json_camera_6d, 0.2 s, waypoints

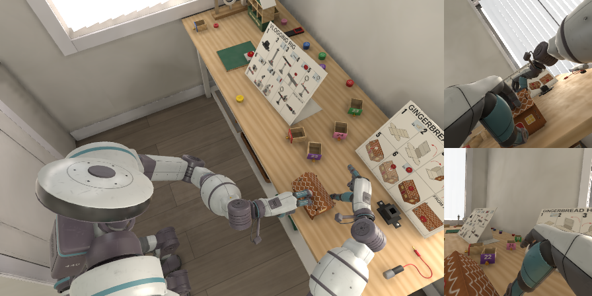R 470 134 1132, -16 -15 97, 49 -87 -6, 78, tips 21 -9 153, 21 125 154, 9 54 93. L 294 220 1103, 68 18 71, -66 58 48, 56, tips 21 -20 153, 30 -95 155, 6 -97 154. Base. Camera 1915, -9 -52 -85
{"right": {"position": [0.470, 0.134, 1.132], "rotation": [-0.858, -0.466, -0.216, 0.488, -0.871, -0.057], "gripper": 0.078, "thumb": [0.021, -0.009, 0.153], "index": [0.021, 0.125, 0.154], "middle": [0.009, 0.054, 0.093]}, "left": {"position": [0.294, 0.220, 1.103], "rotation": [0.328, 0.792, -0.515, -0.658, 0.583, 0.477], "gripper": 0.056, "thumb": [0.021, -0.020, 0.153], "index": [0.030, -0.095, 0.155], "middle": [0.006, -0.097, 0.154]}, "base": [0.000, 0.000, 0.000]}

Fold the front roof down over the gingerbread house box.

{"right": {"position": [0.470, 0.134, 1.132], "rotation": [-0.856, -0.467, -0.223, 0.489, -0.871, -0.052], "gripper": 0.077, "thumb": [0.022, -0.009, 0.153], "index": [0.021, 0.125, 0.155], "middle": [0.009, 0.054, 0.094]}, "left": {"position": [0.298, 0.227, 1.116], "rotation": [0.328, 0.791, -0.516, -0.663, 0.582, 0.472], "gripper": 0.056, "thumb": [0.022, -0.019, 0.153], "index": [0.029, -0.095, 0.155], "middle": [0.006, -0.096, 0.154]}, "base": [0.000, 0.000, 0.000]}
